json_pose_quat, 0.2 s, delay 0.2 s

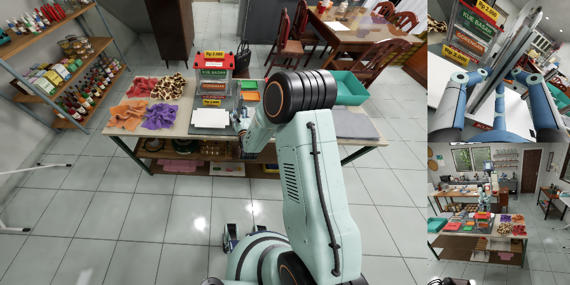R 603 99 973, 100 7 0, 7 -100 3, 19, tips 0 -21 147, 12 10 144, -12 10 144. Base. Camera 43 213 1507, 55 3 -84, 5 -100 0
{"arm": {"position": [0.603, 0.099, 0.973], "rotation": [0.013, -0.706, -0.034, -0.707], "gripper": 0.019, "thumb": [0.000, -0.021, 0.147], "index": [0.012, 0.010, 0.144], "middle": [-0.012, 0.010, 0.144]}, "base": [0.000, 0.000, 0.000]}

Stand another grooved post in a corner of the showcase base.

{"arm": {"position": [0.604, 0.099, 0.970], "rotation": [0.013, -0.707, -0.034, -0.706], "gripper": 0.004, "thumb": [0.000, -0.011, 0.143], "index": [0.010, 0.005, 0.142], "middle": [-0.010, 0.006, 0.142]}}
